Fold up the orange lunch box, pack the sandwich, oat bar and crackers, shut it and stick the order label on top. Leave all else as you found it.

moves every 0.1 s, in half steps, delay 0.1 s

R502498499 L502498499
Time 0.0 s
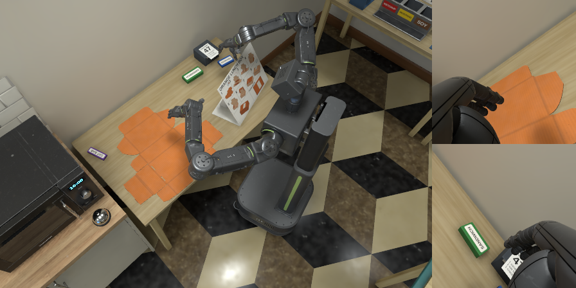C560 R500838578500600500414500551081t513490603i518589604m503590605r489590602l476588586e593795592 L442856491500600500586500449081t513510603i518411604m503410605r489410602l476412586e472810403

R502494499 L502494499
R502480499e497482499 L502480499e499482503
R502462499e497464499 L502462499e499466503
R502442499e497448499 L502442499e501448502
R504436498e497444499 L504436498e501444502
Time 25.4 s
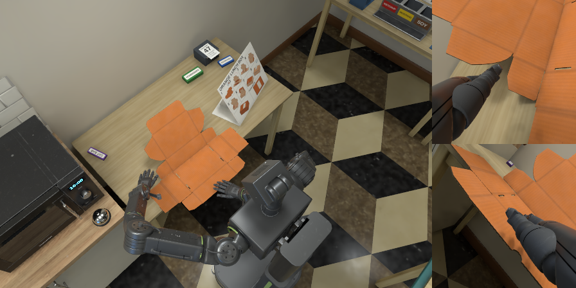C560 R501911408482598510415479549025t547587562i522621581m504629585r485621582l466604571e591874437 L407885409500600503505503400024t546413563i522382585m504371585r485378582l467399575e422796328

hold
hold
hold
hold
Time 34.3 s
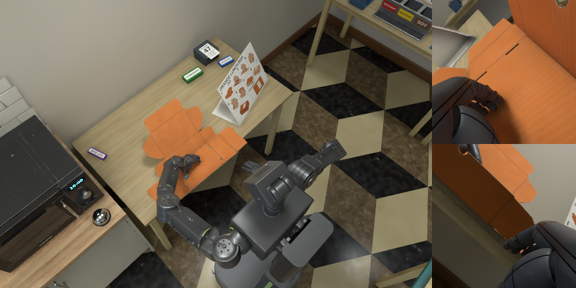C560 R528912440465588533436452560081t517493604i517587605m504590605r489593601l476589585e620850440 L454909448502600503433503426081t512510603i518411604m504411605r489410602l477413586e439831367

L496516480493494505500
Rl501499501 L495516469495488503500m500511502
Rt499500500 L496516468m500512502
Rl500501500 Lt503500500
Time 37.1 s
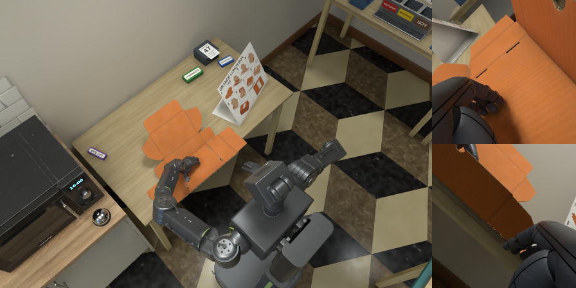C560 R528912440465588533436452560081t513489603i517586605m504590605r490590602l476588586e620850440 L453909445501600503437503422081t514507603i518411604m504415605r489410602l477413586e435829364

Lt500499500m502509503
Lm501508503
Lt499499500m501507502
Lt499499500m501506502
Lm501505502
Lm501504502
Lm501503502
Lm501502502
Lt499499500
Lm501501502
Lm501500501
Lm501499501
hold
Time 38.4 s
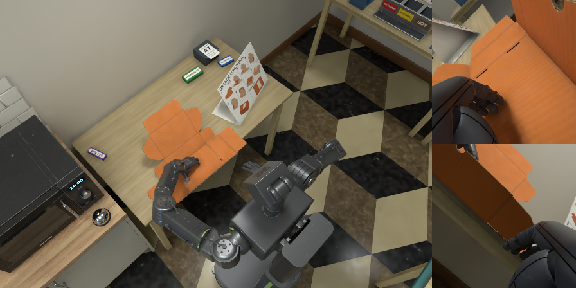C560 R528912440465588533436452560081t513489603i517586605m504590605r490590602l476588586e620850440 L453909445501600503438503422081t513506603i518411604m503414606r489410602l477413586e435829364

Lm502498501
L500518494
Lm502497501
hold
Lm501496501
hold
Lt498500500m501496501
Lm501495501
hold
Lm501494501
hold
R485500514500500497500 Lm501493500
R463498537495500493500 Lt499501500
R442494558491500489500
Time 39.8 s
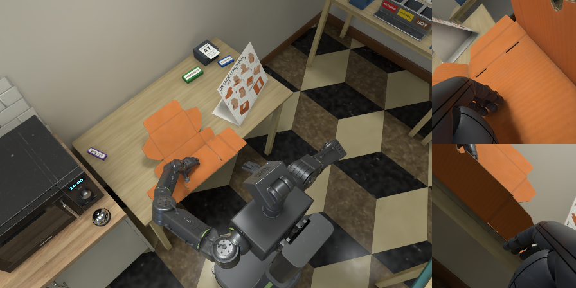C560 R528912440465588533436452560081t513489603i517586605m504590605r490590602l476588586e620850441 L453908445501600502438503422081t513505603i518411604m503412606r489410602l477413586e435828364

R430492572488500487500 Lm501493499
R429488579485492484500 Lm501492499
R434486583481480479500
R434476577478472473500
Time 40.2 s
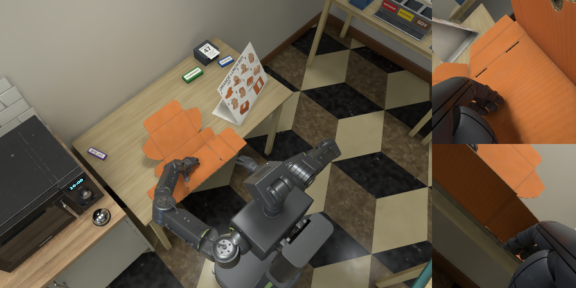C560 R519911450471592528433460562081t513489603i517586605m504590605r490590602l477588586e614852444 L453909445501600502438502422081t513505603i518411604m503411605r489410602l477413586e435828364

R424468558475466468500 Lm501494500
R416464528475462465500
R411468493476458466500e413488555 Lm501498501
R422474468482450472500 Lm501500501
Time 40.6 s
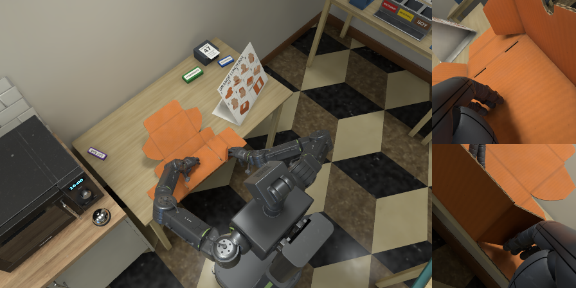C560 R508908460483598513418479554081t513489603i517585606m504589605r490590602l476588586e606848453 L453909445500600501437501422081t513506603i518411604m504406604r489410602l477413586e436828364

R440484459488442477500i502506498
R462494462493436484500i502507498 Lt500499500m500501501
R479502466496432489500i502507498 Lm500502501
R490504475500444494500i502506498 Lm499503501
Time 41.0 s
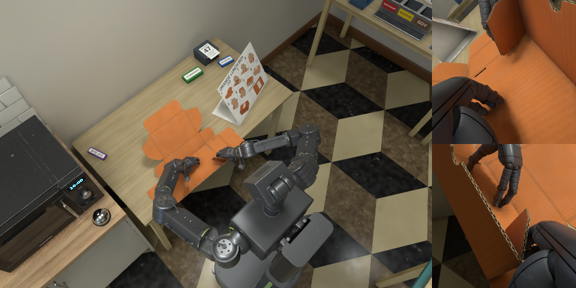C560 R498905454496600502404495529081t513489603i517587605m504590605r490590602l476588586e594846460 L453909445501600501437501422081t513506603i518411604m504406605r489410602l477413586e436828364

R496502486500462497500 Lm499504501
R498502493500482500500i501502499 Lm499505502
Ri501500500 Lt500499500m499506502
R500500500499508502500i500499501
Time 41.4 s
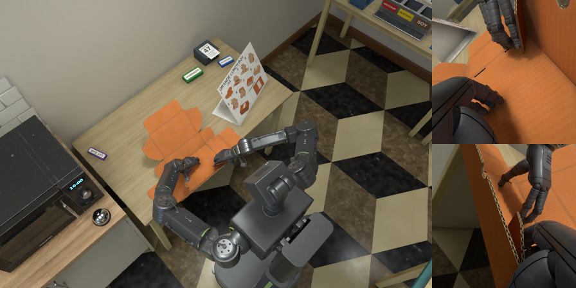C560 R496905451498600501400498504081t513489603i518593603m504590605r490590602l476588586e592844462 L453909445500600501437501422081t513506603i518411604m504406604r489410602l477413586e436828364

R500498503500528503500i500498501 Lm500507502
R502496510500544506500i500497501 Lt501499501m500508503
R508498515502554510500 Lm500509503
R518498531502552513500i500498501 Lm500510503
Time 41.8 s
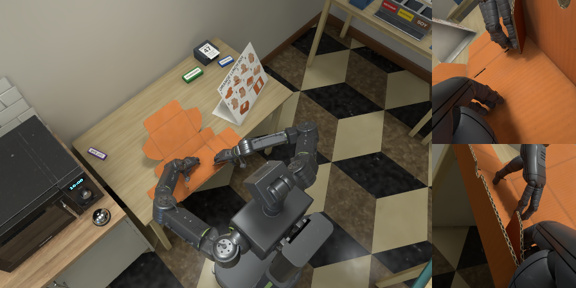C560 R497905452497600501401497514081t513490603i518591603m504590605r490590602l476588586e593845461 L453909445501600501437501422081t513507603i518411604m504406604r489410602l477413586e436828364

R532500549505544515500
R538500575507524516500i500498501 Lt501499500m500511503
R536500602507504516500
R524498626505490512500 Lm500512503
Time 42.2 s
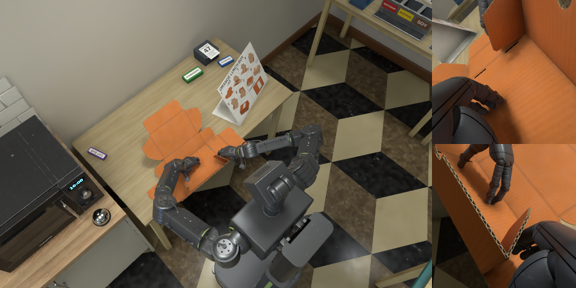C560 R500905459490599504408489538081t513489603i518589604m504590605r490590602l476588586e599846458 L454909445501600501437502422081t513507603i518411604m504407605r489410602l477413586e436828364

R508496641503486508500i500501500
R496496649 Lm500513502
R492496651 Lm500514502
R494494627e458472527
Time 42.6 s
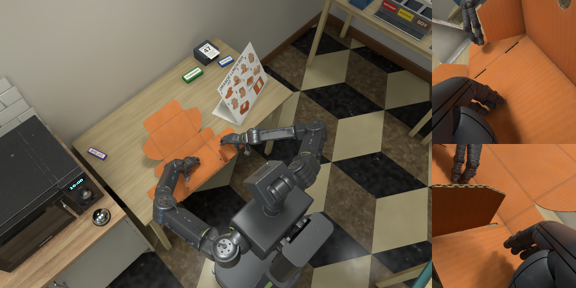C560 R503905479484599505407484533081t513489603i518588604m504590605r490590602l476588586e600839461 L454909445501600502437502422081t513507603i518411604m503407605r489410602l477413586e436828364

R495494583e470478519 Lm500514502
Lm499515502
Lm499515503
hold
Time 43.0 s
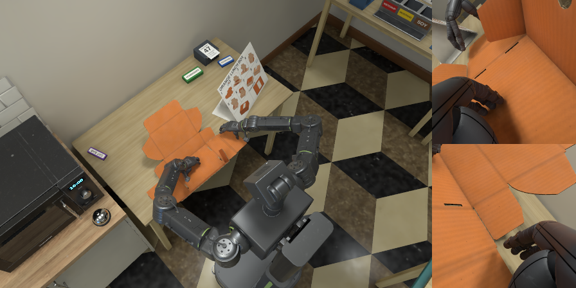C560 R502905495483598505407483532081t513489603i518588605m504590605r490590602l476588586e595835464 L454909445501600502437502422081t513508603i518411604m503408604r489410602l477413586e436828364

Lm500516503
hold
Lm500517503
hold
Lt502498501m500518503
hold
Lm500519502
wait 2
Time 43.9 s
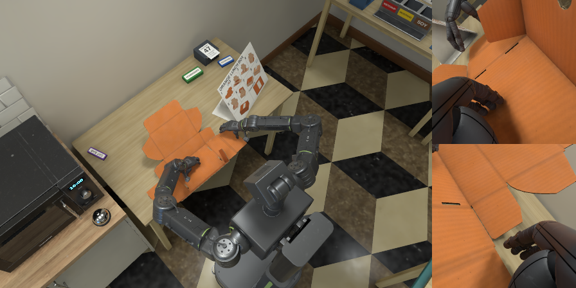C560 R502904496484598505407483532081t513489603i518588605m504590605r490590602l476588586e595835464 L454909445501600502437502423081t513508603i518411604m503409605r489410602l477413586e436828364

Lm500519502
hold
Lm500520502
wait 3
Lm500521502
hold
hold
Lm501522502
hold
hold
Lm500521502
Lt502498500
hold
Lm500517502
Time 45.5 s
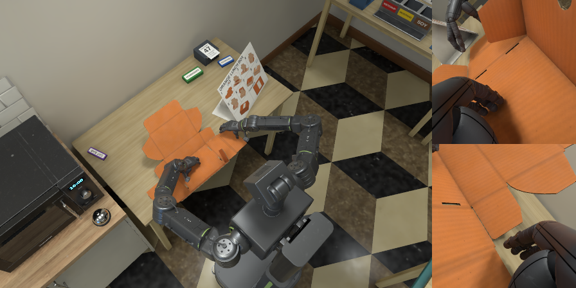C560 R502904496484598505407483532081t513489603i518588605m504590605r490590602l476588586e595835464 L454909445501600502437503422081t513508603i518411604m504413605r489410602l477413586e435829364

Lm499515502
Lm499513502
Lt500499500m499511502
Lm499510502
Lm498509502
Lm498508503
Lt499499500m498507503
Lm498506503
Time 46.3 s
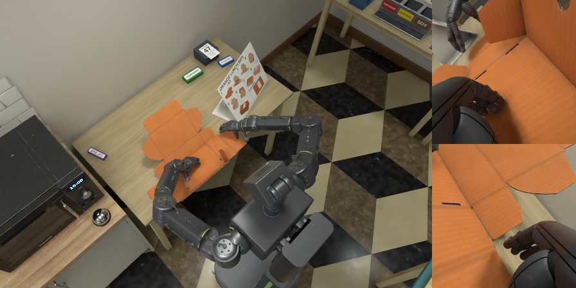C560 R502904496484598505407483532081t513489603i518588605m504590605r490590602l476588586e595835464 L454909445502600503437503423081t514506603i518411604m504416606r489410602l477413586e435829364

R500500500 Lt499502501m498505502
Lt499503501m498504502
Lt499503500m497503502
Lt500503499m497502502
